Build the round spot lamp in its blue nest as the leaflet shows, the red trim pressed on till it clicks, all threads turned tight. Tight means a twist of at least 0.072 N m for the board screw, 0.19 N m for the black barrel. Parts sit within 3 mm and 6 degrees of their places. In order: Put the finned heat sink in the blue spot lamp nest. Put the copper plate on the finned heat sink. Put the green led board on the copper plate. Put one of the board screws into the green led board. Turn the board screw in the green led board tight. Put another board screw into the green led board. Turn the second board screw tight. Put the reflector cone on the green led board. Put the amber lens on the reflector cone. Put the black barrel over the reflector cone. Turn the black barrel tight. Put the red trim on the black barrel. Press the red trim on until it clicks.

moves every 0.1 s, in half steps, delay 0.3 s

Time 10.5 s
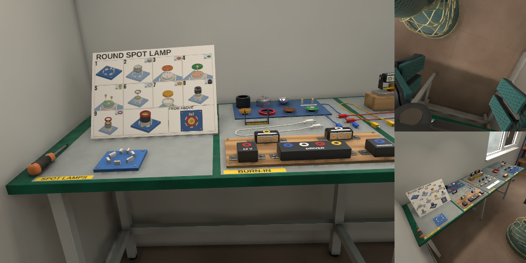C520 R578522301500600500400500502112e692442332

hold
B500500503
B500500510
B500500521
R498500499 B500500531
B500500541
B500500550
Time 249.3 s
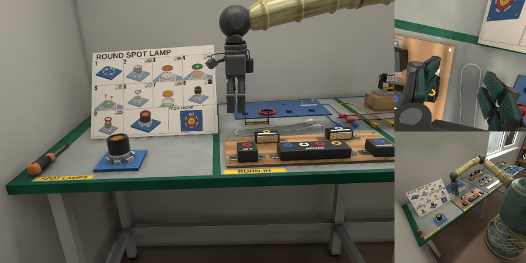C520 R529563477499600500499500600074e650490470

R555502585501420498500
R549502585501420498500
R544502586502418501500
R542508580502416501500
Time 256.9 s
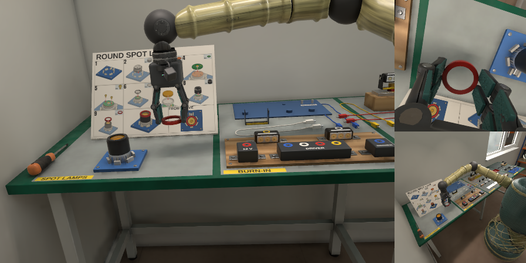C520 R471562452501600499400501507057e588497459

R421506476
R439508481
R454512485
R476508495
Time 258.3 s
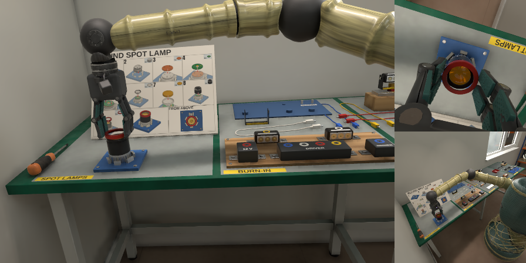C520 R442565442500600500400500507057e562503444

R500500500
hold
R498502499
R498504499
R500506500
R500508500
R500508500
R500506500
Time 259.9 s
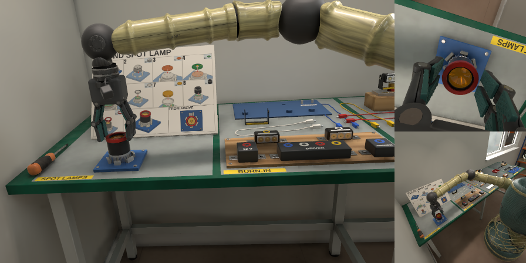C520 R441568442500600500400500507066e562505445

R500486500
R500476500
R500478500
R500490500
hold
R500500500500500500477
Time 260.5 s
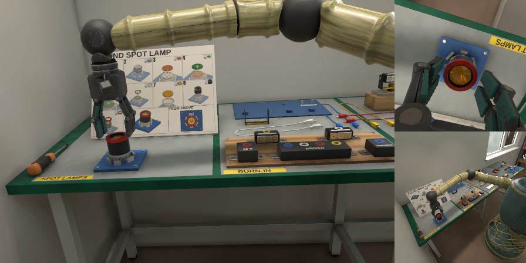C520 R441564442500600500400500507066e562503444

hold
R500502500
hold
hold
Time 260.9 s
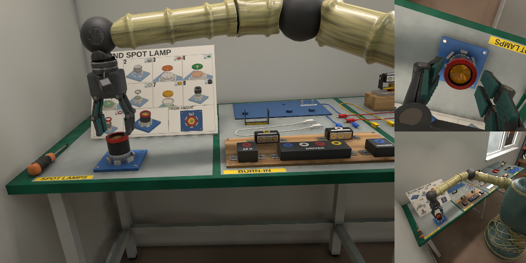C520 R441564442500600500400500507042e562503444

R500504500
R500510500
R500512500
R500512500
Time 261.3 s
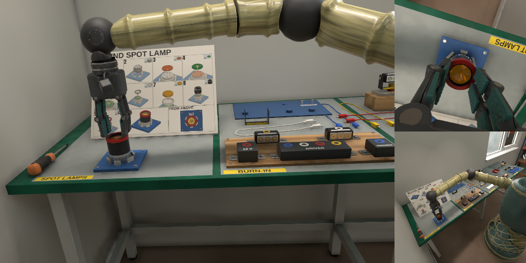C520 R441564442500600500400500507043e562503444

R501518498
R500524500
R500528500
R500532500
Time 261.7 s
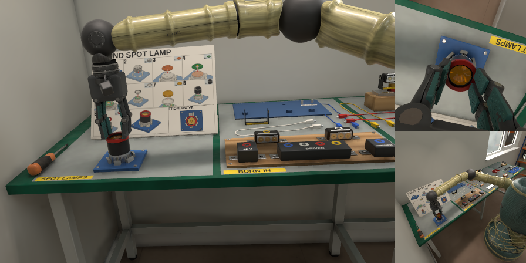C520 R441565442500600500400500507043e562504445

hold
hold
R498518499
R498506499
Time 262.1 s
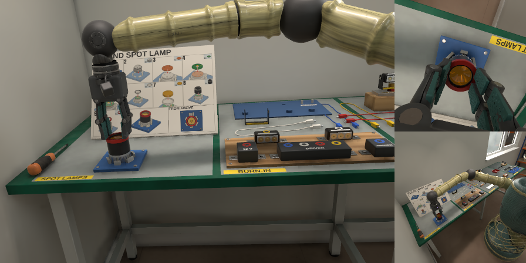C520 R442566442499600500400499507043e562504445

R501496498
R501488498500500500523
hold
R500494500
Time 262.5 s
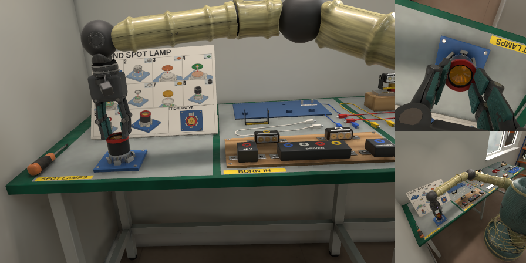C520 R441565442500600500400500507043e562504445

hold
R500502500
R500512500
R500522500
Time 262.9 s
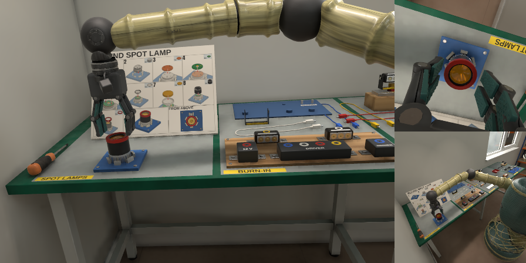C520 R441564442500600500400500507066e562503444

R500518500
R501508498
hold
R500500500500500500490
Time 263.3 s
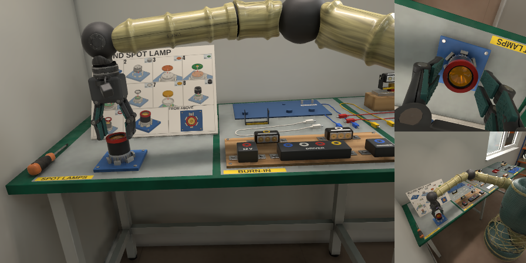C520 R441567442500600500400500507066e562505445

hold
hold
hold
R501498498
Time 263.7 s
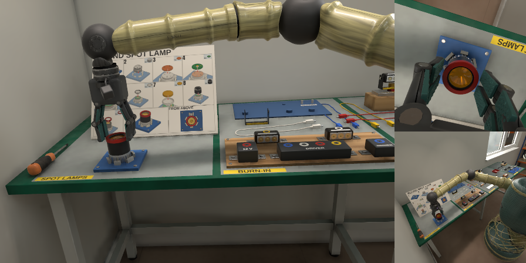C520 R441568442500600500400500507058e562505445

R501494498500500500497
R501492498
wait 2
R500496500
hold
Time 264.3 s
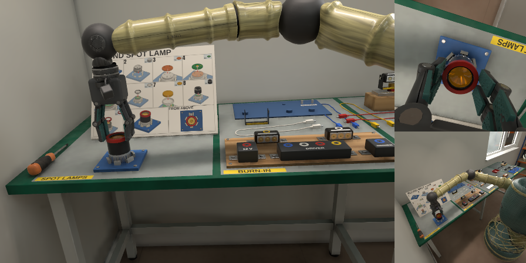C520 R441567442500600500400500507058e562505445

R500500500
R500504500
R500504500500500500508
hold
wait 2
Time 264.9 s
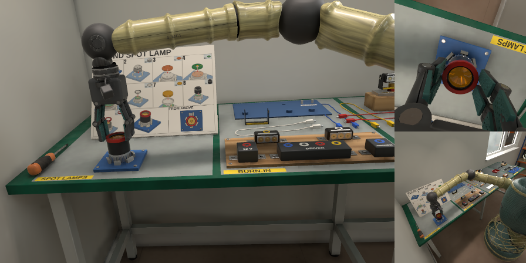C520 R441568442500600500400500507058e562505445

R501486498
R501462498
R500440496500500500540
R500428489500500500540
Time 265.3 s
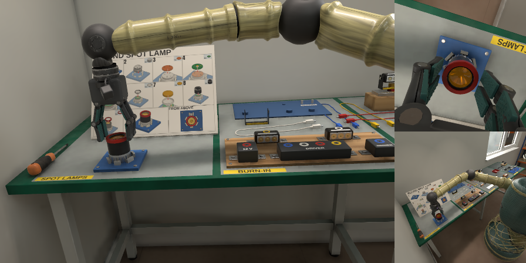C520 R441567442500600500400500507066e562504445

R499432480500500500540
R496440471500500500531
R498452467
R497464469
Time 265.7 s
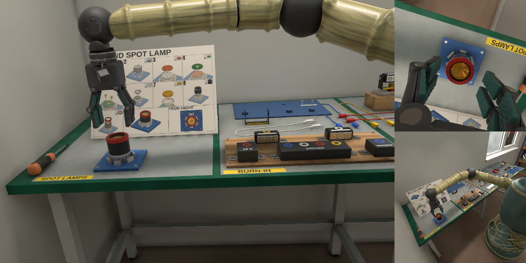C520 R441554440500600500400500507093e562498442

R498476478
R500490489
hold
hold
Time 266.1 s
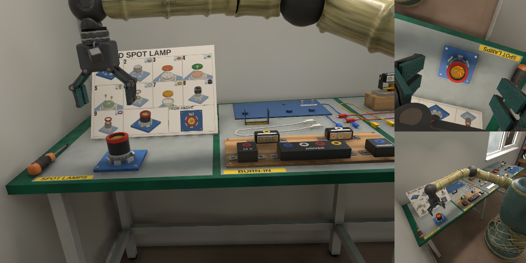C520 R441544434500600500400500507112e561493439

hold
hold
hold
hold
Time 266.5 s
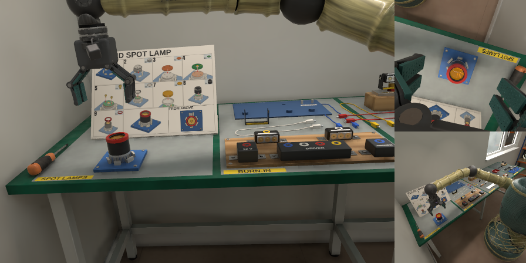C520 R441544433500600500400500507112e561493439

hold
hold
hold
hold
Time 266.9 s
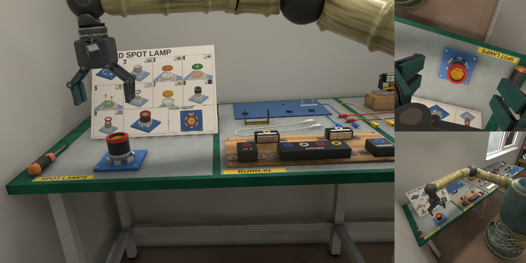C520 R441544433500600500400500507112e561493439

hold
hold
hold
hold
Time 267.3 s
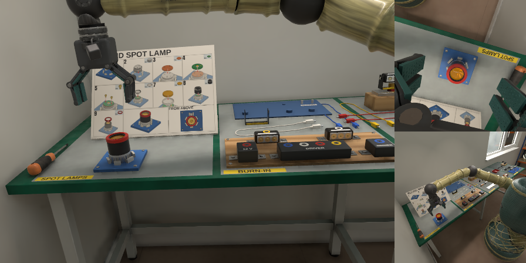C520 R441544433500600500400500507112e561493439

done
